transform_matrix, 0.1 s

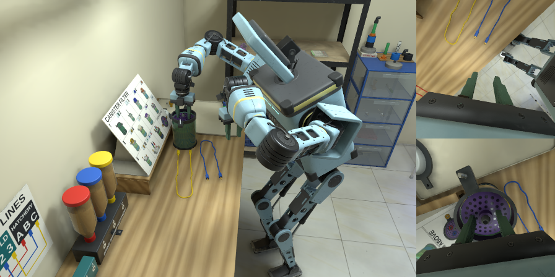R 475 -278 166, 0 0 -100, -86 51 0, 45. L 359 102 277, 0 0 -100, -99 -14 0, 36. Base. Camera 740 1054 977, -23 -79 -57, -96 28 0
right matrix: -0.509 -0.861 0.002 0.475 -0.861 0.509 0.002 -0.278 -0.003 0.000 -1.000 0.166; gripper: 0.045
left matrix: 0.142 -0.990 -0.002 0.359 -0.990 -0.142 -0.005 0.102 0.004 0.003 -1.000 0.277; gripper: 0.036
base: 0.000 0.000 0.000

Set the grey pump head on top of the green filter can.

right matrix: -0.509 -0.861 0.002 0.475 -0.861 0.509 0.002 -0.278 -0.003 0.000 -1.000 0.181
left matrix: 0.142 -0.990 -0.002 0.359 -0.990 -0.142 -0.005 0.102 0.005 0.003 -1.000 0.277
